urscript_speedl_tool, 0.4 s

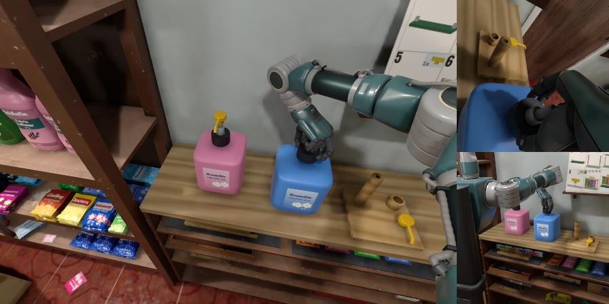R 228 434 445, 1 100 2, 75 0 -66, 50, tips 14 14 124, 24 78 125, 6 79 125, -10 43 56, -22 41 51. Base. Camera 651, 0 71 71, 100 0 0

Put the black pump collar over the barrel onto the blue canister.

speedl(in_tool([0.001, 0.002, 0.000, -0.01, 0.01, 0.13]), a=5)
rq_move(161)
set_thumb([0.000, 0.000, 0.000])
set_index([0.000, 0.000, 0.000])
set_middle([0.000, 0.000, 0.000])
set_ring([0.000, 0.000, 0.000])
set_little([0.000, 0.000, 0.000])
set_base([0.000, 0.000, 0.000])
